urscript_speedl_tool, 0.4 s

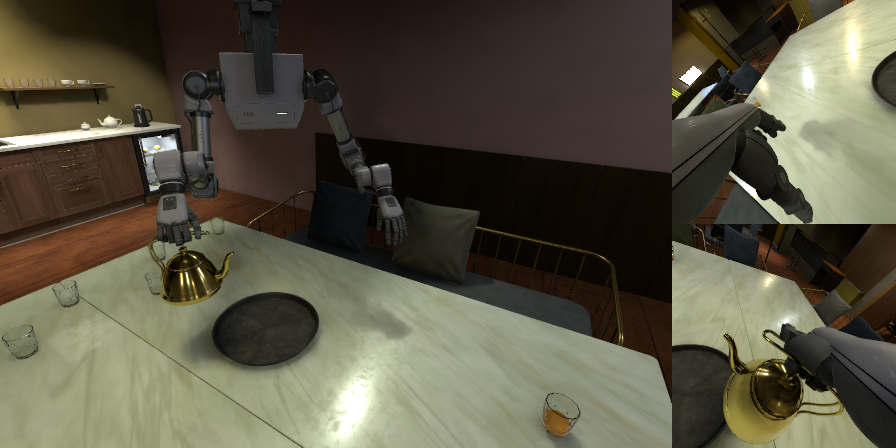R -402 433 829, 8 99 7, 25 5 -97, 0, tips 54 100 77, 22 50 83, 5 56 86, -12 44 73, -31 57 83. L 185 535 1105, 0 100 0, -28 0 96, 96, tips 15 12 123, 26 -105 124, 5 -106 125, -16 -106 122, -40 -102 103. Base. Camera 792, 0 41 91, 100 -1 0

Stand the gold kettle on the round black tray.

speedl(in_tool([0.000, 0.000, 0.000, 0.00, 0.00, 0.00]), a=5) # right
rq_move(255) # right
set_thumb([0.000, 0.000, 0.000]) # right
set_index([0.000, -0.002, -0.002]) # right
set_middle([0.000, 0.000, 0.000]) # right
set_ring([0.000, -0.001, -0.003]) # right
set_little([0.000, 0.000, 0.000]) # right
speedl(in_tool([0.000, 0.000, 0.000, 0.00, 0.00, 0.00]), a=5) # left
rq_move(0) # left
set_thumb([0.000, 0.000, 0.000]) # left
set_index([0.000, 0.000, 0.000]) # left
set_middle([0.000, 0.000, 0.000]) # left
set_ring([0.000, 0.000, 0.000]) # left
set_little([0.000, 0.000, 0.000]) # left
set_base([0.030, 0.050, 0.152])
